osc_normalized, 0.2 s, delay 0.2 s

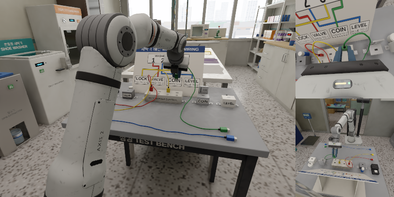R 704 -230 147, 64 -8 -76, -21 -97 -8, 17. Camera -117 -192 373, 91 13 -40, 12 -99 -3

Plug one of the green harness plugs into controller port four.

[0.000, -0.003, -0.065, -0.010, -0.016, 0.014, 1.00]
